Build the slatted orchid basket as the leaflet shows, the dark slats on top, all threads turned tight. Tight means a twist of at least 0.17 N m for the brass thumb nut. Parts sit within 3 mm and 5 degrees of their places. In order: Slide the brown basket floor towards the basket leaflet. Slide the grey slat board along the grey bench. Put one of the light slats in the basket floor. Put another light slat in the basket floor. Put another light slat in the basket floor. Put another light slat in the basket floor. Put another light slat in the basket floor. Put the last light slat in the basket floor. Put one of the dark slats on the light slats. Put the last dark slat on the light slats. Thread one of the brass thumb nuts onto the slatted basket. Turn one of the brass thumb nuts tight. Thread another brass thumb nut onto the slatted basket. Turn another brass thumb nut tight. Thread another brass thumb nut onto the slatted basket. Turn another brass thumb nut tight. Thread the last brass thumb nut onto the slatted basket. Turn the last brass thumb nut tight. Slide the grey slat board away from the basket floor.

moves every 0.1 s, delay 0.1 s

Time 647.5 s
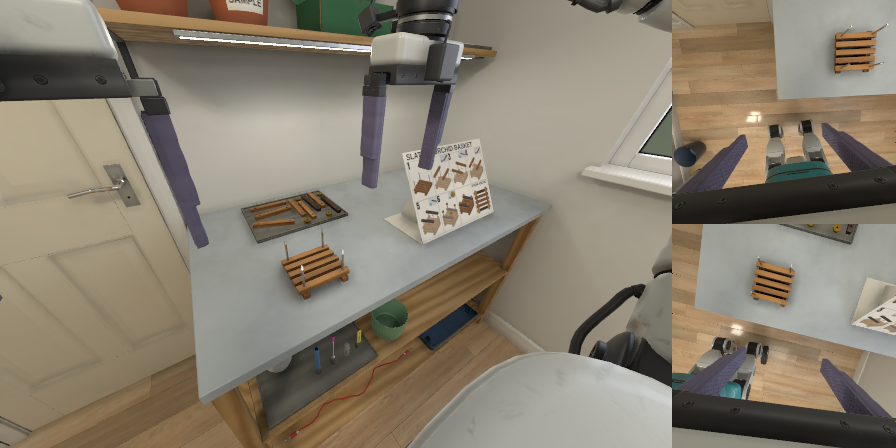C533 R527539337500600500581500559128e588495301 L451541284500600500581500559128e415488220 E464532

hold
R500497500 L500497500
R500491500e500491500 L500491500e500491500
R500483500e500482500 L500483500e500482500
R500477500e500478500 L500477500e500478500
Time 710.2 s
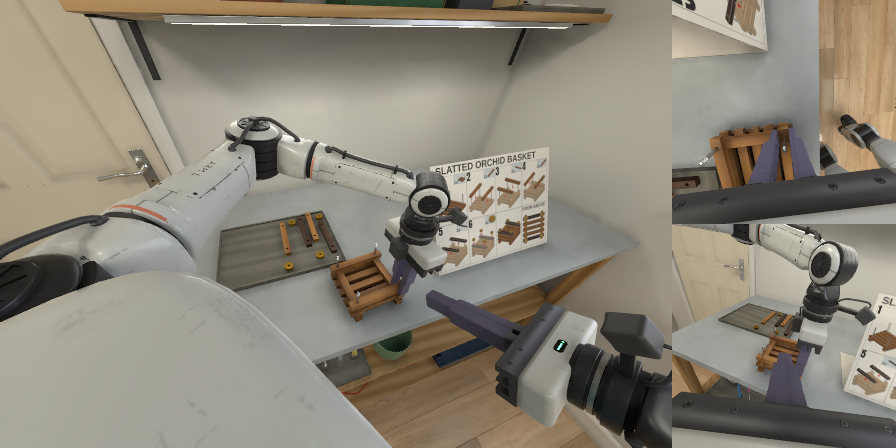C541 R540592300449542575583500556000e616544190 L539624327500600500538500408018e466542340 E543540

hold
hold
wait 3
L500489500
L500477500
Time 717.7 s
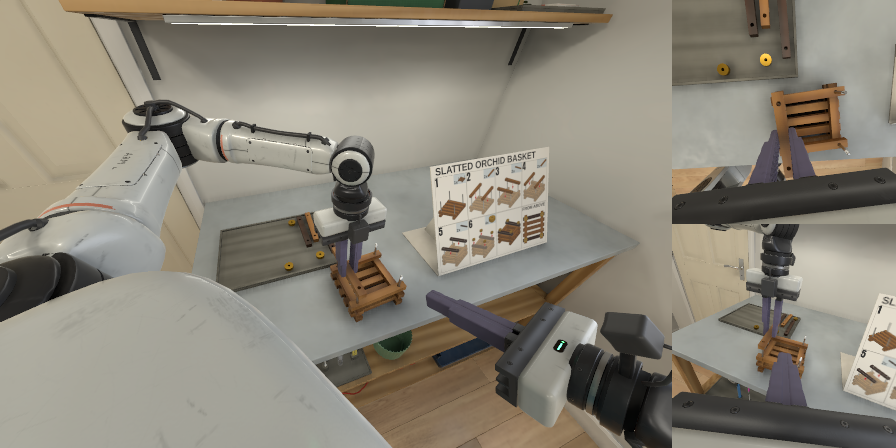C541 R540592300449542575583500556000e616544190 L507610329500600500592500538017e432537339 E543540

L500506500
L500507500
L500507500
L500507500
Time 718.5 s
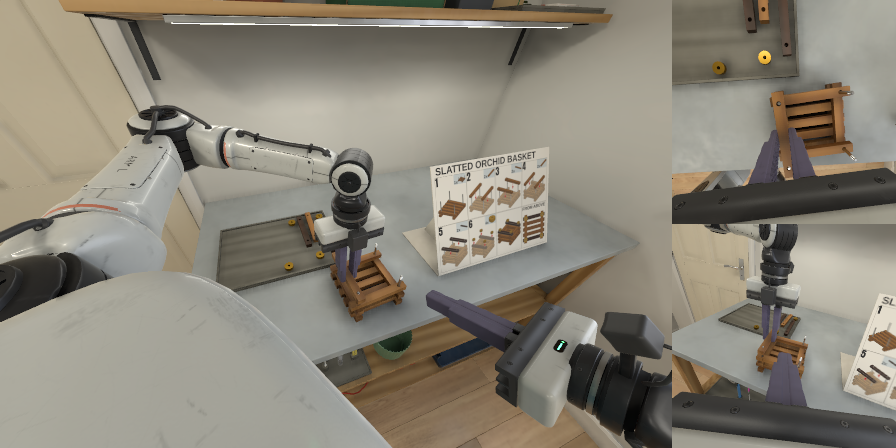C541 R540592300449542575583500556000e616544190 L507615329500600500592500538017e433539339 E543540

hold
L500506500
L500512500
L500514500
L500511500
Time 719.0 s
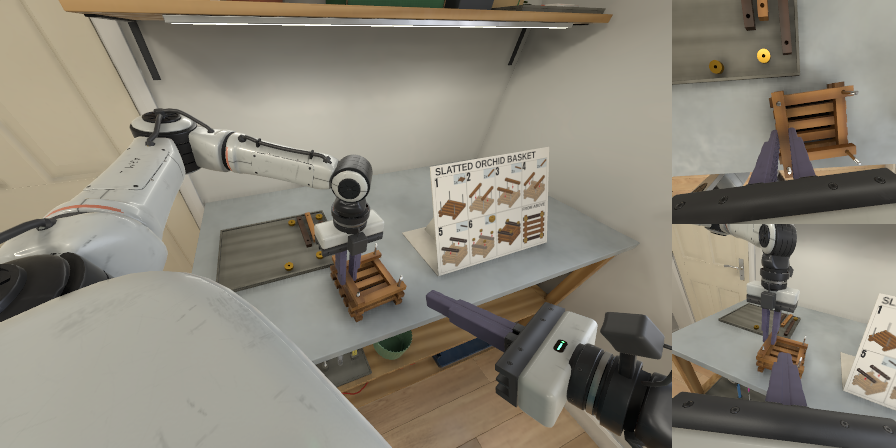C541 R540592300449542575583500556000e616544190 L507618329500600500592500538017e433540339 E543540

L500507500
L500503500500500500513
hold
hold
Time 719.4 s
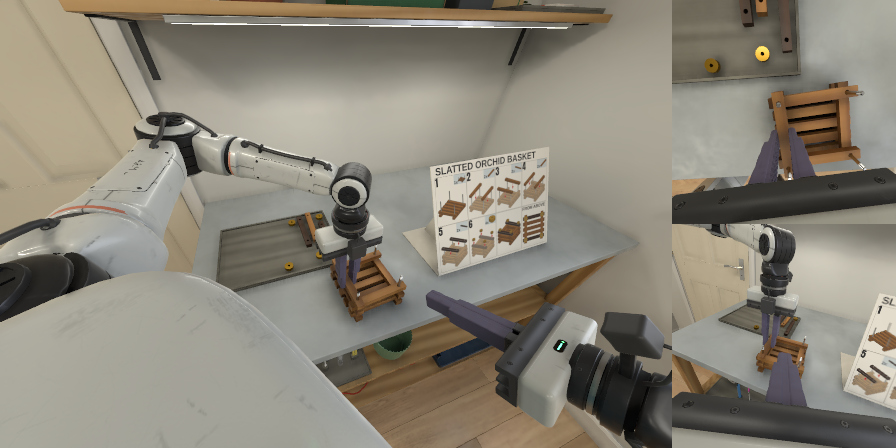C541 R540592300449542575583500556000e616544190 L507621329500600500592500538017e433541340 E543540

hold
hold
hold
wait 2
L500489500500500500491
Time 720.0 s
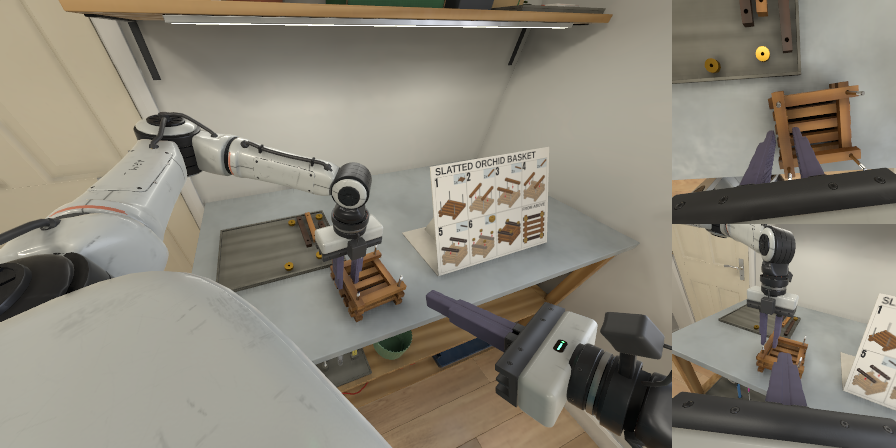C541 R540592300449542575583500556000e616544190 L507621329500600500592500538030e433541340 E543540

L500477502
L496470511
L491469522500501500500
L486477535
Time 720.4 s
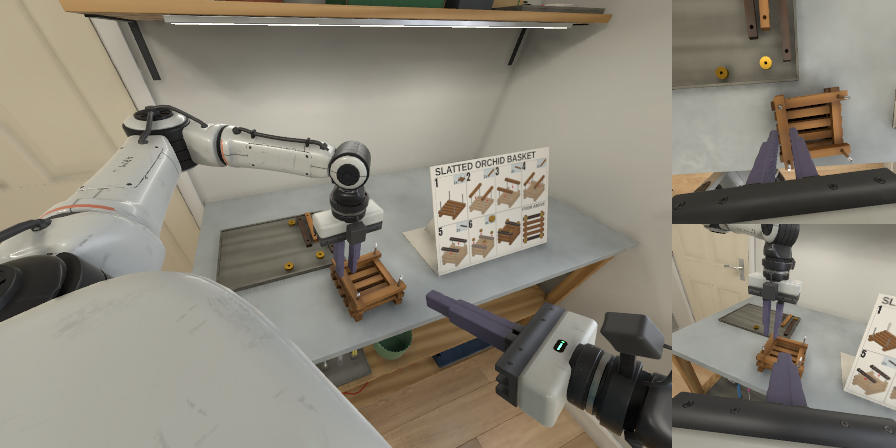C541 R540592300449542575583500556000e616544190 L505611332500600500592500538021e431539339 E543540

L482487546500502500500e484495494
L479495552500502501500e486498495
L478498554500502501500
L478500554500502500500
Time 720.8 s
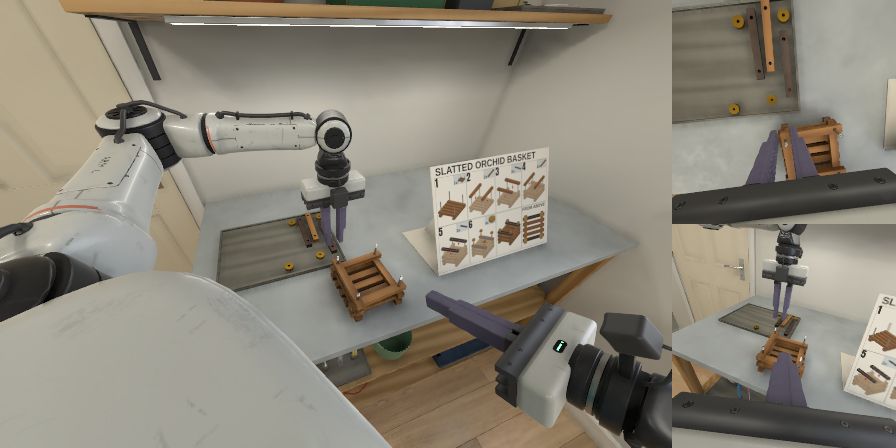C541 R540592300449542575583500556000e616544190 L498606352500600500594500535021e425537337 E543540

L478501555501502500500
L478501555501503500500
L478501554
L478502553501502501500e514497505
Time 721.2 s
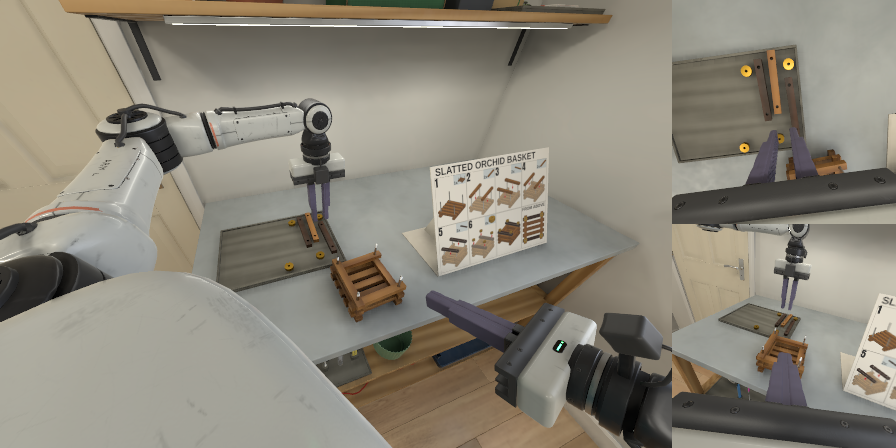C541 R540592300449542575583500556000e616544190 L488606376500600499595500532021e424539336 E543540

L479505552501502501500
L482514548502502500500
L485527540501502500500
L490536529
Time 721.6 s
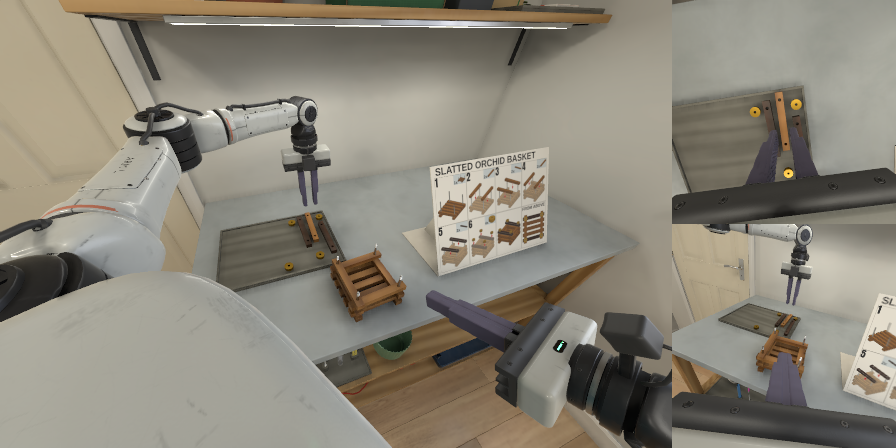C541 R540592300450542575583500556000e616544190 L479610398500600499596500529021e431539339 E543540

L494539517
L498533508
L500524503
L500513501
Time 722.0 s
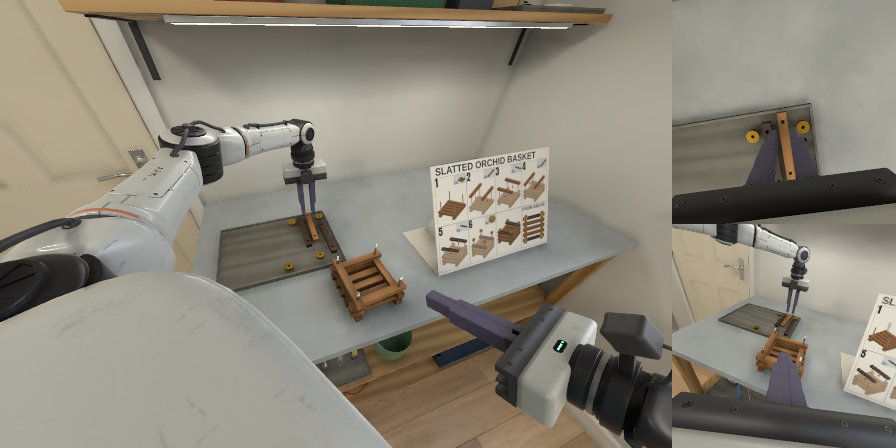C541 R540592300450542575583500556000e616544190 L477623404500600499596500529021e439545341 E543540

L500505500
hold
hold
hold
L500506500
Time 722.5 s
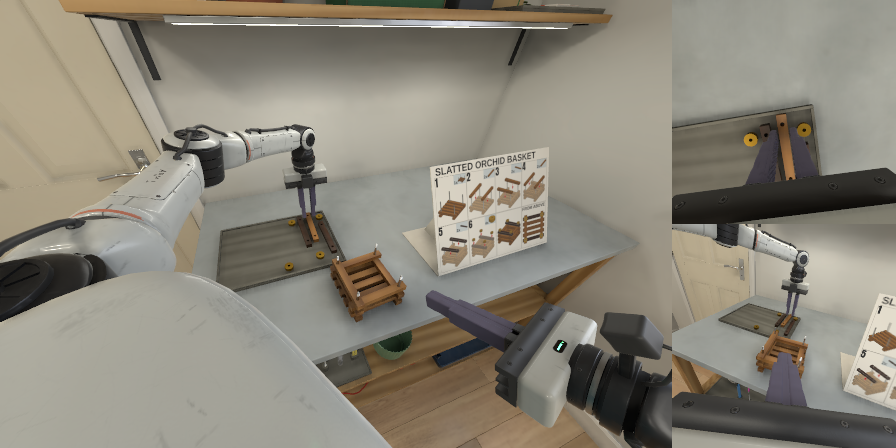C541 R540592300449542575583500556000e616544190 L477627404500600499596500529021e439547341 E543540

L500512500
L500513500501501500500
L500511500
L500507500
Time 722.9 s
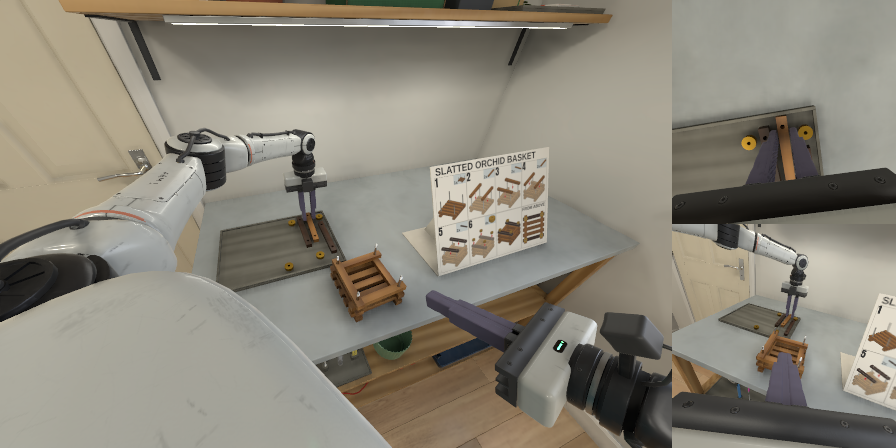C541 R540592300449542575583500556000e616544190 L477631404500600500596500528021e439549341 E543540

hold
hold
L500500500500500500479
hold
hold
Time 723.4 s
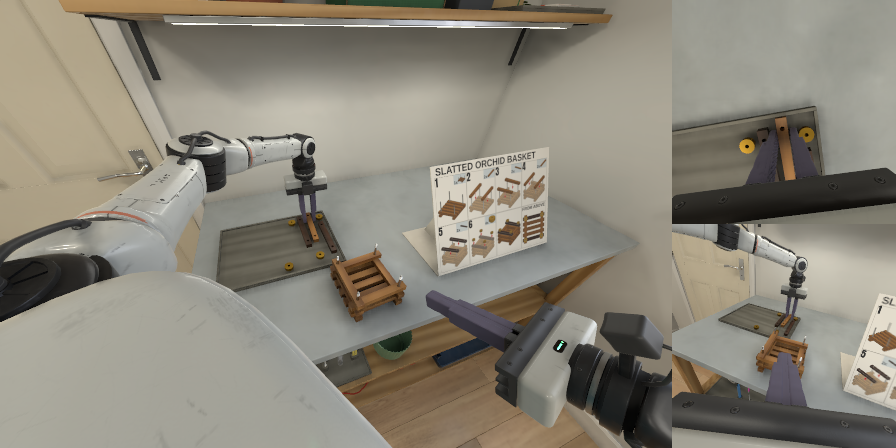C541 R540592300449542575583500556000e616544190 L477633404500600500596500528021e440549341 E543540

hold
hold
hold
L500489499
L501476498e496485501
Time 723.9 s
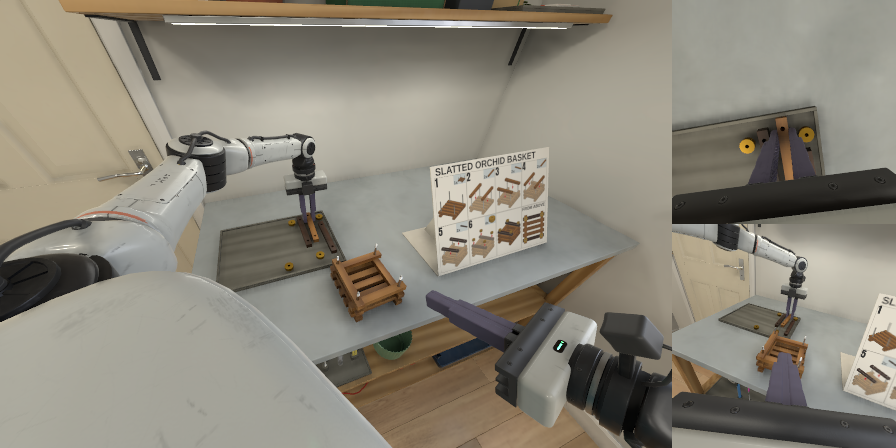C541 R540592300449542575583500556000e616544190 L477632404500600500596500528018e440549341 E543540

L505462495500499500500e493482499
L511455488e491481498
L520458479499499500500
L528465470499498500500
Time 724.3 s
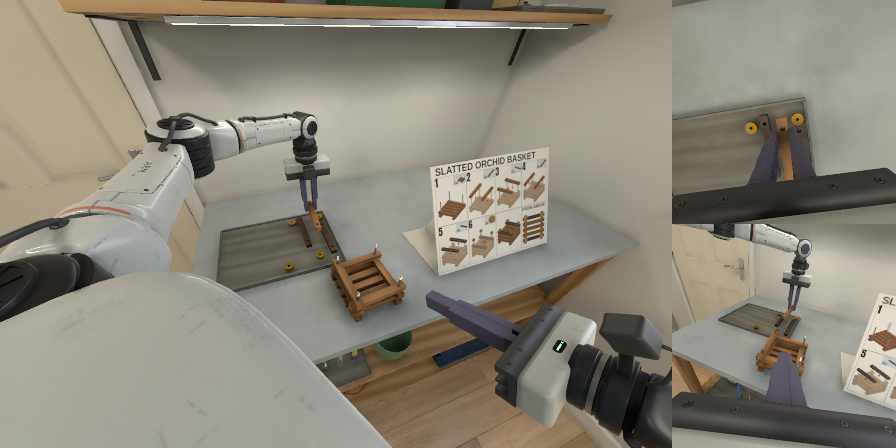C541 R540592300449542575583500556000e616544190 L480616400500600501596500529018e436542340 E543540

L535476464
L538485460499498500500
L541493458499497500500e508493501
L541498457
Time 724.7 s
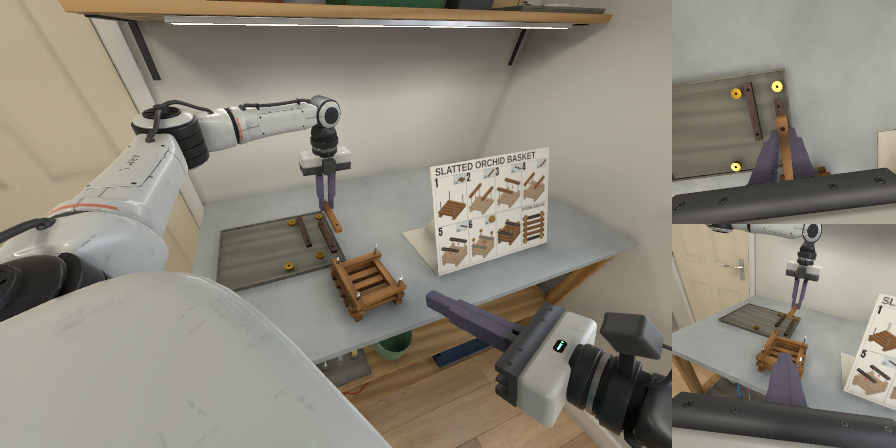C541 R540592300449542575583500556000e616544190 L496606384500600501595500532018e434538340 E543540

L542499456499498500500
L542500456499497500500
L542501457
L540500458500498499500e524495502
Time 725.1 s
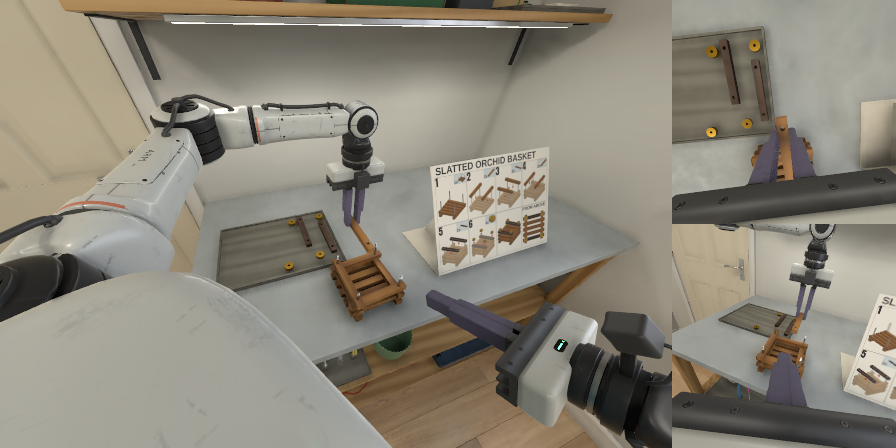C541 R540591300449542575583500556000e616544190 L514606365499600500594501535018e442536341 E543540

L535500463500498499500e524494501
L528502471499498499500e521496500
L518508482e514501500
L509512491e509506501
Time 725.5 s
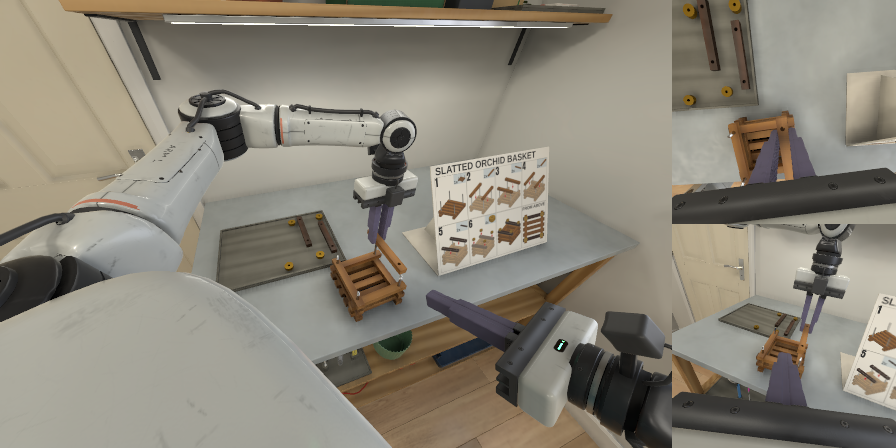C541 R540591300449542575583500556000e616544190 L527606350500600500593500538018e452534341 E543540

L502509497500500500500
L500504499
L500501500
hold
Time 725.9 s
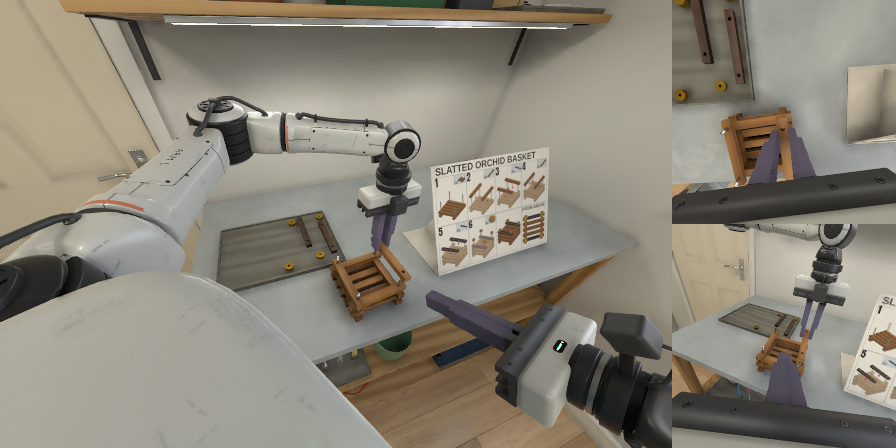C541 R540592300449542575583500556000e616544190 L529610349500600500593500538018e454536341 E543540

hold
L500500501
L500501502
L500504501500499500500
L500506500
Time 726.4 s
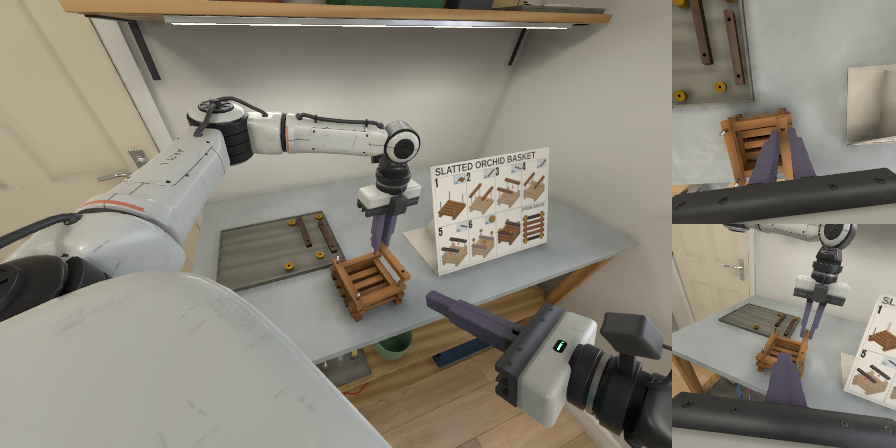C541 R540592300449542575583500556000e616544190 L529610349500600500592500538018e454536341 E543540

L500506500
L500506500
L500507500
L500507500
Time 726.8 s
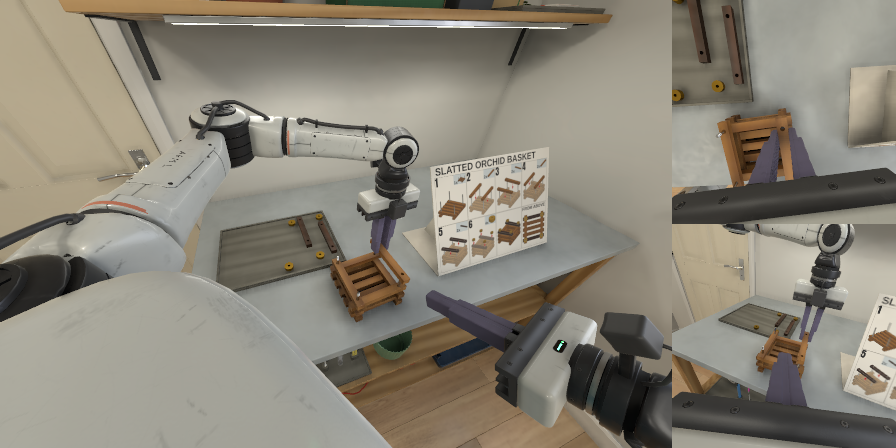C541 R540592300449542575583500556000e616544190 L529613349500600500592500539018e455537341 E543540

L500504500
hold
hold
L500506500
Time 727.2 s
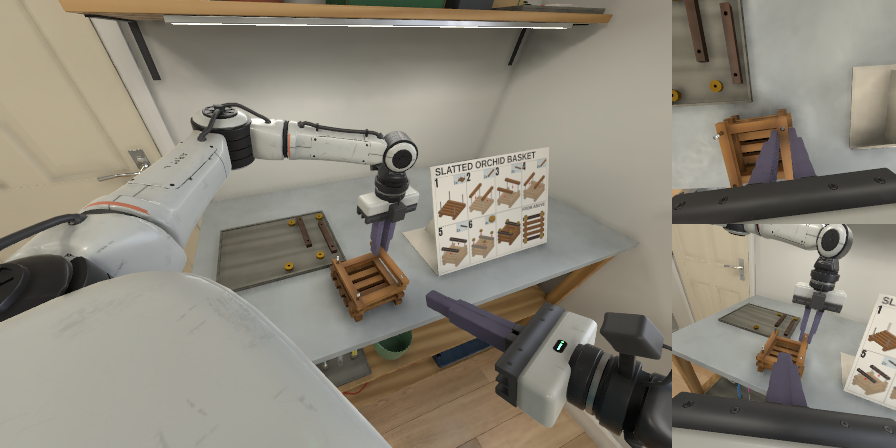C541 R540592300449542575583500556000e616544190 L529615349500600500592500539018e455538342 E543540

L500512500
L500514500
L500511500
L500507500
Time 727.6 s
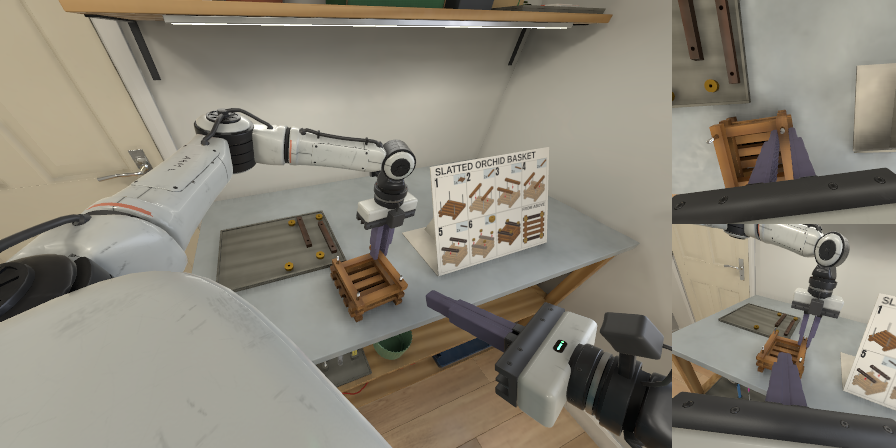C541 R540592300449542575583500556000e616544190 L529619349500600500592500539018e455540342 E543540

L500503500500500500513
hold
hold
hold
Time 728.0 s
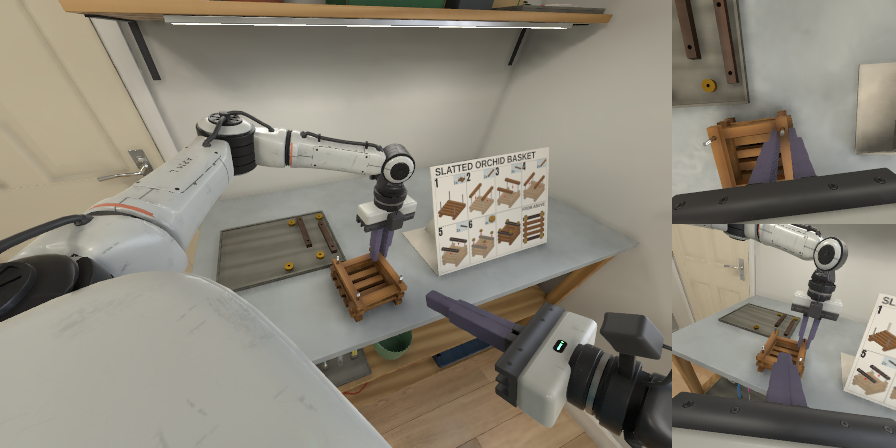C541 R540592300449542575583500556000e616544190 L529621349500600500592500539021e455541342 E543540

hold
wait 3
L500488500
L499475501
L495468504e493485499
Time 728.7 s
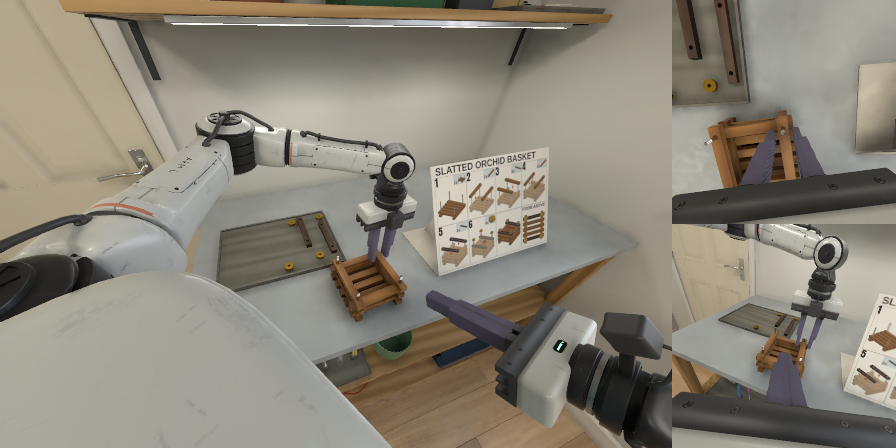C541 R540592300449542575583500556000e616544190 L529619349499600500592500539031e455540342 E543540

L488469508500501500500e489486499
L474479518e475491498
L460490528500501500500
L452497534500502500500
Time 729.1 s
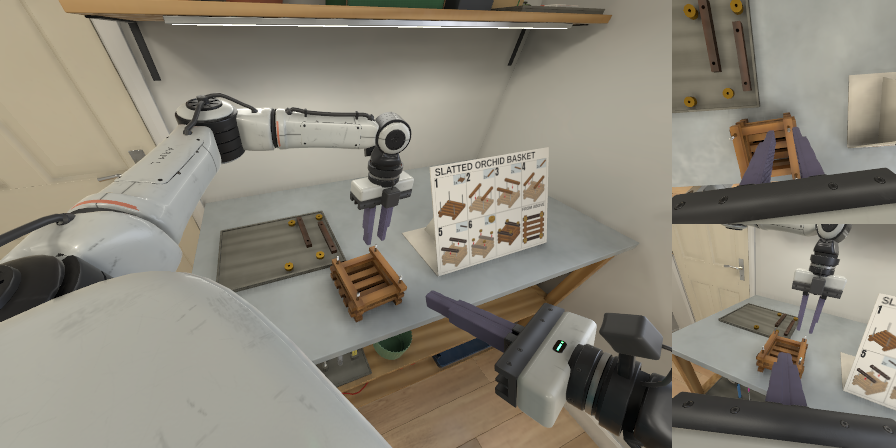C541 R540592300449542575583500556000e616544190 L523607354500600500593500538031e449535341 E543540

L450499535
L449500535500502501500
L449500536e470503492
L449500536500501500500e474501492
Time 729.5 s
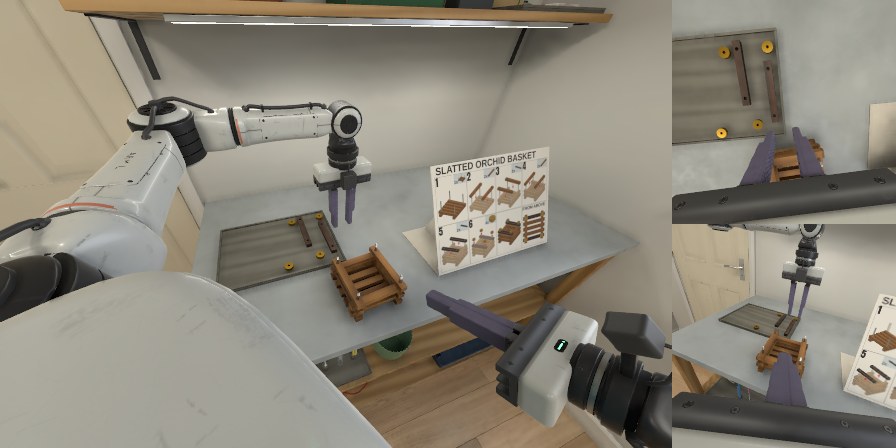C541 R540591300449542575583500556000e616544190 L502605369500600500594500535031e432537339 E543540

L450502535500502500500
L457511530
L465523524
L477535517501501501500
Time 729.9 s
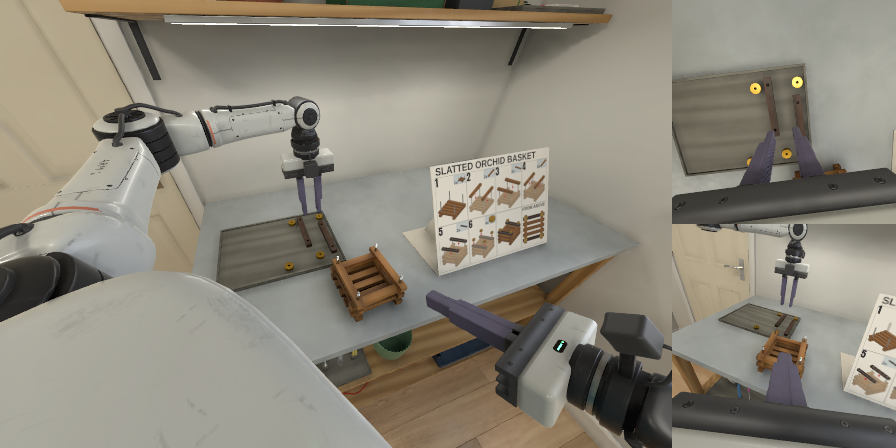C541 R540592300449542575583500556000e616544190 L481607384501600499594500533031e423539336 E543540

L487541510
L495536504
L500526501
L501513500
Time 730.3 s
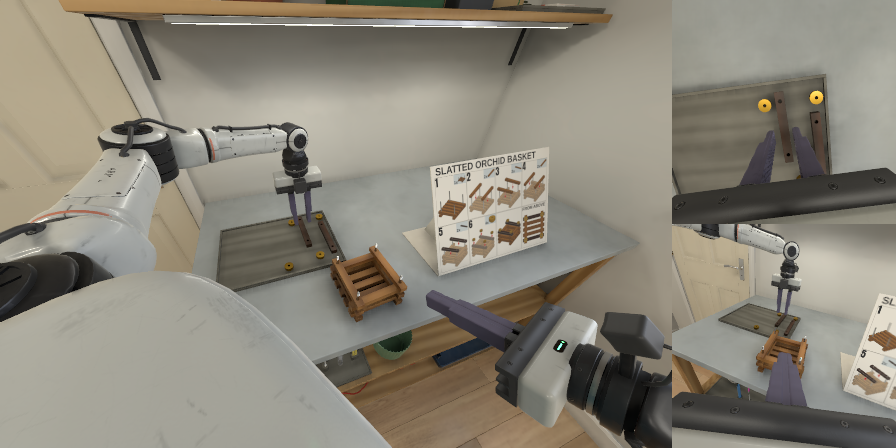C541 R540592300449542575583500556000e616544190 L473622389500600500595500532031e422544336 E543540

L500504500
L500501499
hold
L500500500
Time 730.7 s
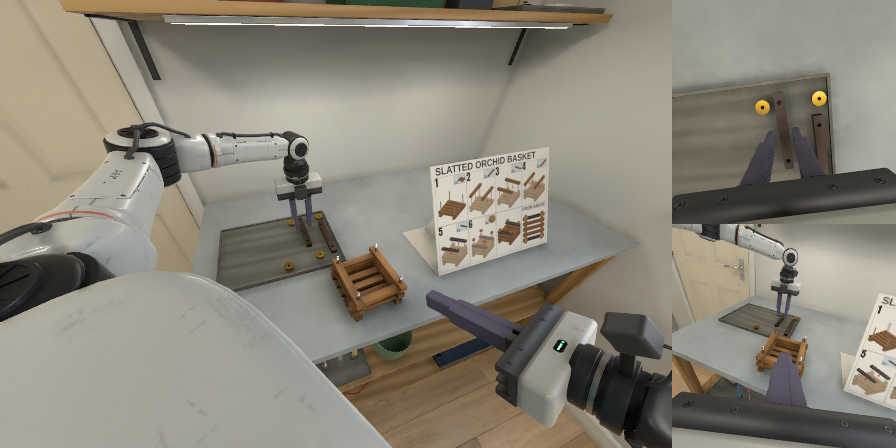C541 R540592300449542575583500556000e616544190 L474627389500600500595500532031e422545336 E543540

hold
L500500500
L500506500
L500512500
L500513500e504500503
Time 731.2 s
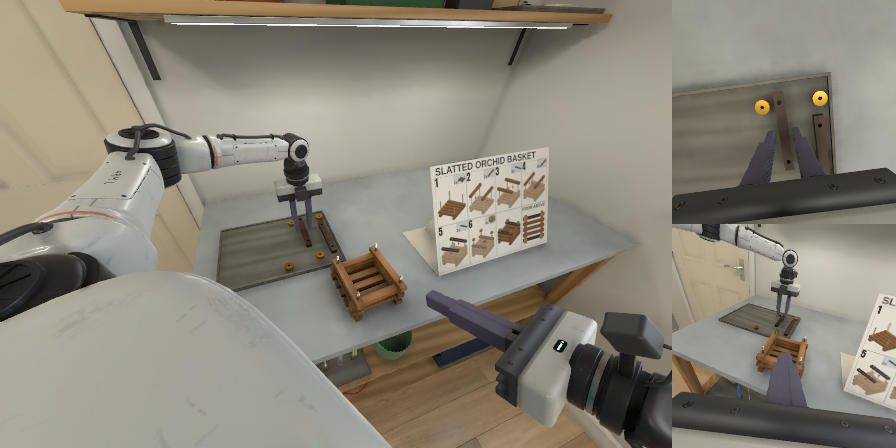C541 R540592300449542575583500556000e616544190 L474629389500600500595500532031e422545336 E543540

L500510500
L501506500
L500504500
hold
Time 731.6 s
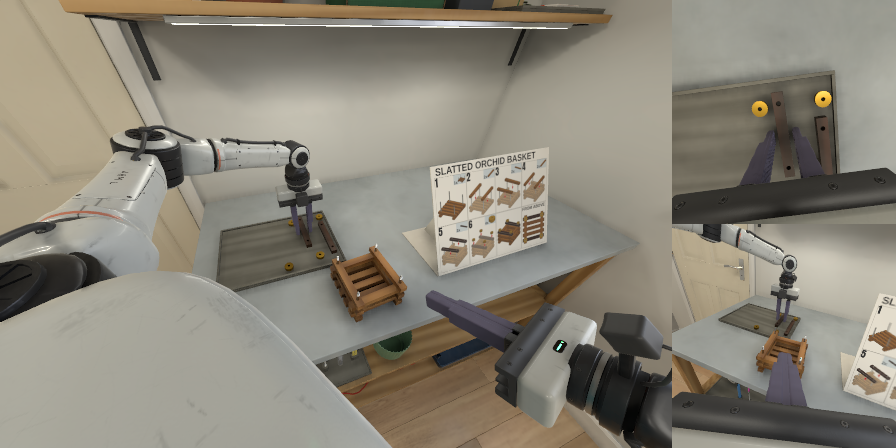C541 R540592300449542575583500556000e616544190 L474633389500600500595500532031e423545336 E543540

hold
L500500500500500500470
hold
hold
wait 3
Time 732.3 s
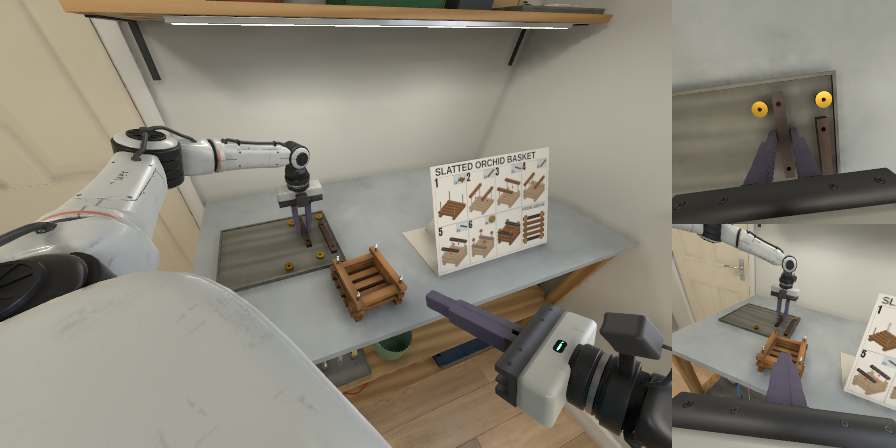C541 R540592300449542575583500556000e616544190 L474633389500600500595500532018e423545336 E543540

hold
hold
L500488500
L501475499
L505461496500504500500
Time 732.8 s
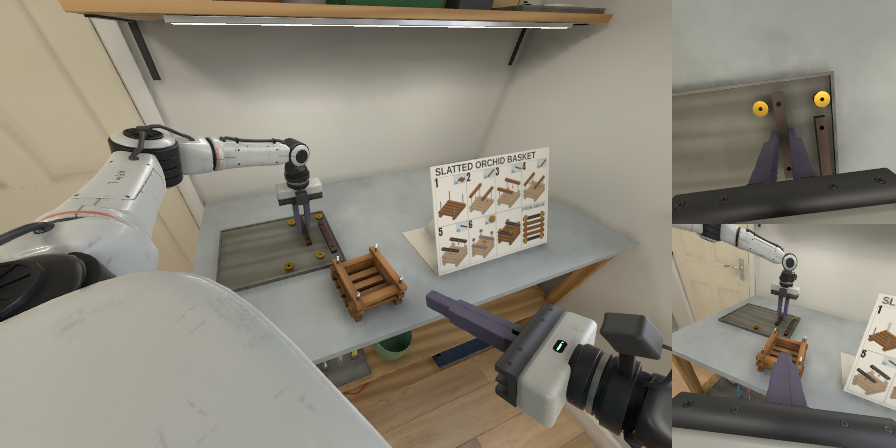C541 R540592300449542575583500556000e616544190 L474629389500600500595500532017e423545336 E543540

L509454491499510500500
L518456481499520500500
L528464472500529500500
L535475465500536501500e507490502
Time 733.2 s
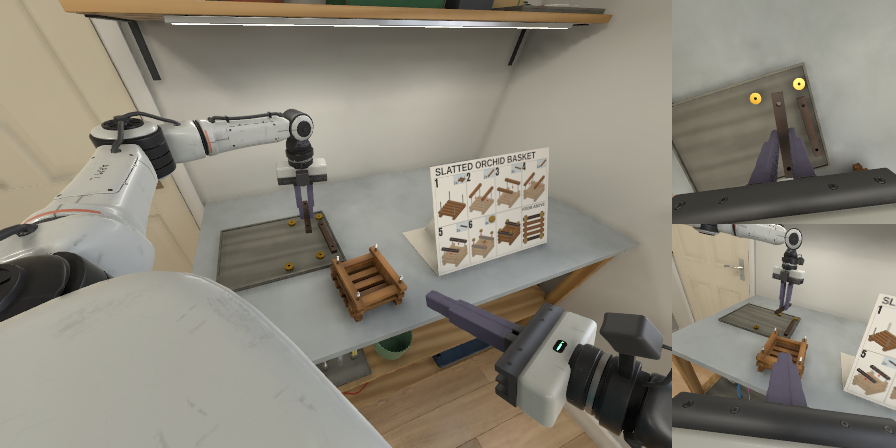C541 R540592300449542575583500556000e616544190 L480611383500600500599500511017e421541335 E543540

L540486461499541501500e514491505
L542494459499544500500e516496506
L542499458499544500500e520496507
L540501459499543500500e523495507
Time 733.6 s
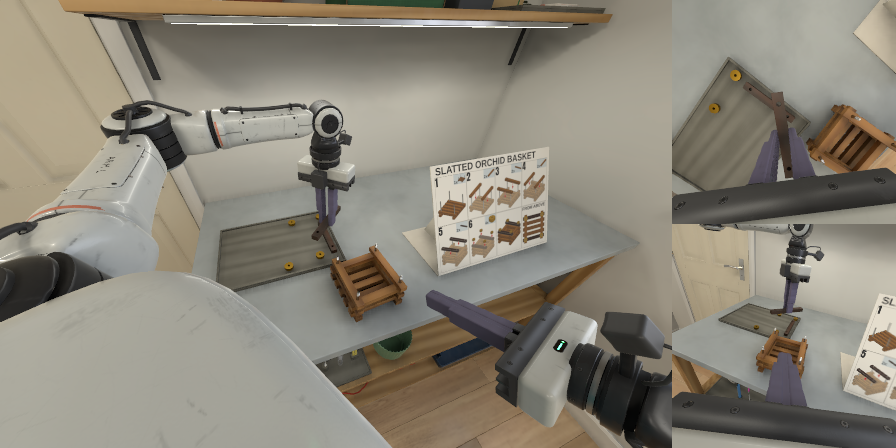C541 R540592300449542575583500556000e616544190 L497605365500600501587501450017e426538337 E543540

L538501462499540500500
L532501469499533499500
L524502477499524499500
L514507486500514500500
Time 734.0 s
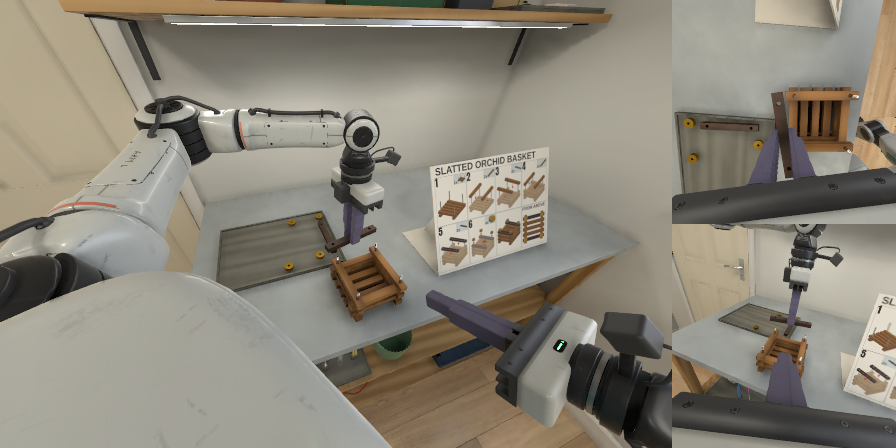C541 R540592300449542575583500556000e616544190 L512606350500600500547500412017e436536340 E543540

L507512493500507500500
L502510498
L500504500500501499500
hold
